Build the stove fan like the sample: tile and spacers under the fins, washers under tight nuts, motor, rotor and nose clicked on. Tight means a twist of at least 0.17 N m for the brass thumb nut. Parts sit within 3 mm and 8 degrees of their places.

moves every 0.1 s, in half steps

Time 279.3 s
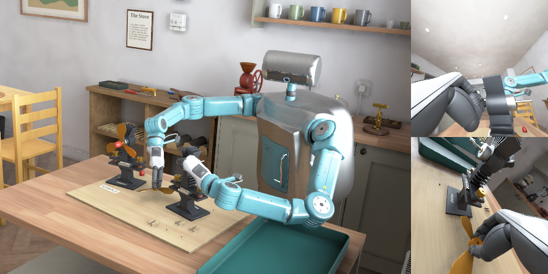C517 R467662625500600500509500400016t515529624i521559625m504562626e493608713 L491630592459537583565576498000t521456580i518453624m506457574e594645558

hold
R500498500
hold
hold
R511496517495498509500
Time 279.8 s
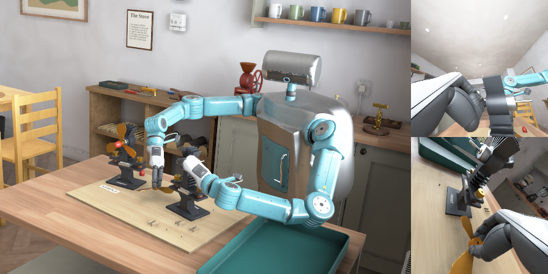C517 R467661625500600500509500400016t515529624i521559625m504562626e493608713 L491630592459537583565576498000t521456580i518453624m506457574e594645558

R525492535486498518500
R539488551477496528500e493482614
R552484557470492533500e503482621
R563480551466486535500
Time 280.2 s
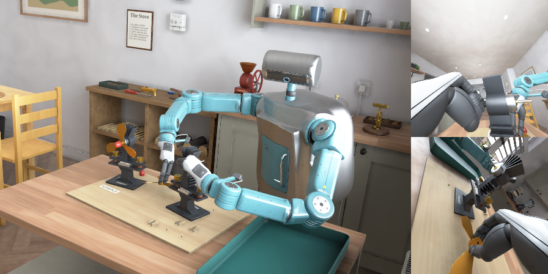C517 R473659634481597485513487402016t515529624i521559625m504562626e492604734 L491630592459537583565576498000t521456580i518453624m506457574e594645558

R568476536464484535500
R570472513462484534500
R570466492459486533500
R571462474457490534500
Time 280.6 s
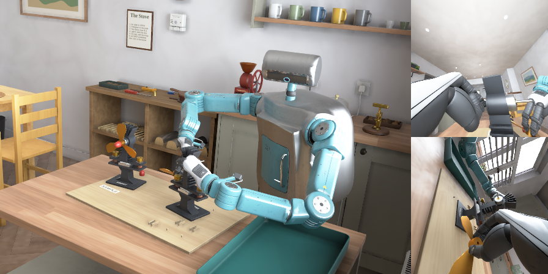C517 R487652637462582457529466410016t515529624i521559625m504562626e496611750 L491630592459537583565576498000t521456580i518453624m506457574e594645558

R570460464458496536500
R571458457458500536500
R575456456459502538500
R582456462463506542500
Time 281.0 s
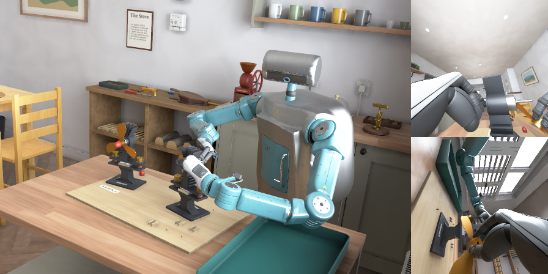C517 R501643628446554436541450424016t515529624i521559625m504562626e502636748 L491630592459537583565576498000t521456580i518453624m506457574e594645558

R583456472466508545500
R570460477471510546500
R552468480476510542500
R525480475480506538500
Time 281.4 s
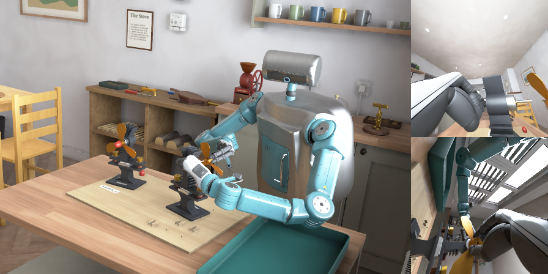C517 R515633623430520432552449432016t515529624i521559625m504562626e514656738 L491630592459537583565576498000t521456580i518453624m506457574e594645558

R502490473485502532500
R487498473488500524500e515518483
R484500476491498516500e510512487
R488500485e506506493
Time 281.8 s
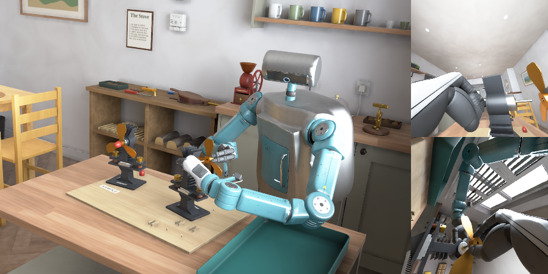C517 R514631617427501431560453436016t515529624i521559625m504562626e518660734 L491631592459537583565576498000t521456580i518453624m506457574e594646557

R496500495499498503500e502502499
hold
hold
Ri499489496m500492496
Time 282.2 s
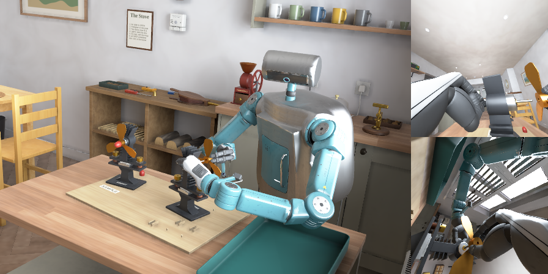C517 R514631616428499430562453437016t515529624i521559625m504562626e519661734 L491630592459537583565576498000t521456580i518453624m506457574e594645557

hold
hold
R496502495497502503500 L497500499500504500500
R494504490496504506500 L496500495500506500500
